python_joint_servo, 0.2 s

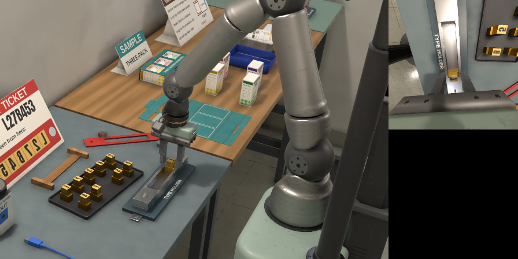R joints 14 16 11 132 -6 32 -89, 400 -26 61, 0 0 -100, 100 0 0, 36. Torso joints 462. Camera -136 1318 1006, 29 -81 -50, -92 -39 10
arm.servo_j([0.249, 0.275, 0.196, 2.310, -0.099, 0.567, -1.548])
arm.gripper.move(0.036)
torso.move(0.462)

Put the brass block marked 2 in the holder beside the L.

arm.servo_j([0.247, 0.252, 0.204, 2.261, -0.086, 0.639, -1.543])
